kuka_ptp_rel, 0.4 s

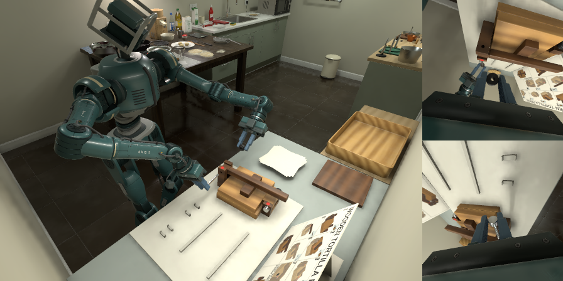R joints 102 52 -123 109 70 -37 -18, 517 -191 109, 44 29 -85, -90 13 -42, 21. L joints 67 13 -45 50 -84 86 108, 591 16 194, -11 -78 -62, 99 -15 1, 26. Torso joints 467. Base. Camera 850 -778 824, -37 72 -59, 89 46 1

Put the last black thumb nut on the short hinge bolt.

R: PTP_REL {A1 -0.86, A2 -2.09, A3 0.84, A4 -0.64, A5 -1.09, A6 -0.45, A7 2.24}
R: GRIP(16.6)
L: GRIP(0.0)
